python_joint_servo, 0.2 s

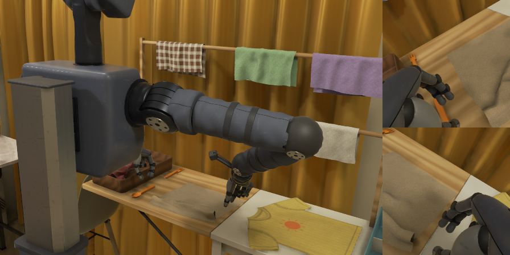R joints 42 87 -84 127 24 -26 78, 386 -293 89, -2 29 -96, 100 6 0, 28, tips 15 25 124, 24 68 125, 7 68 125, -10 40 66, -22 40 59. L joints 53 48 -90 125 22 -55 82, 416 65 89, -8 -28 -96, -97 26 0, 29, tips 15 -25 124, 23 -69 126, 6 -69 125, -10 -41 66, -21 -39 59. Torso joints 766. Base. Camera -715 -689 680, 86 43 -28, 46 -89 4
right.servo_j([0.732, 1.511, -1.463, 2.209, 0.411, -0.460, 1.369])
right.gripper.move(0.028)
right.move_thumb(0.015, 0.025, 0.124)
right.move_index(0.024, 0.068, 0.125)
right.move_middle(0.007, 0.068, 0.125)
right.move_ring(-0.010, 0.040, 0.066)
right.move_little(-0.022, 0.040, 0.059)
left.servo_j([0.928, 0.843, -1.562, 2.173, 0.383, -0.957, 1.433])
left.gripper.move(0.029)
left.move_thumb(0.015, -0.025, 0.124)
left.move_index(0.023, -0.069, 0.126)
left.move_middle(0.006, -0.069, 0.125)
left.move_ring(-0.010, -0.041, 0.066)
left.move_little(-0.021, -0.039, 0.059)
torso.move(0.766)
base.move(0.000, 0.000, 0.000)

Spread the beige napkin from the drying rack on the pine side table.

right.servo_j([0.752, 1.507, -1.457, 2.214, 0.466, -0.492, 1.290])
right.move_index(0.024, 0.069, 0.125)
right.move_little(-0.022, 0.040, 0.060)
left.servo_j([0.956, 0.832, -1.570, 2.174, 0.414, -0.984, 1.395])
left.gripper.move(0.028)
left.move_thumb(0.015, -0.026, 0.124)
left.move_index(0.023, -0.068, 0.126)
left.move_middle(0.006, -0.068, 0.125)
base.move(0.000, 0.000, -0.001)
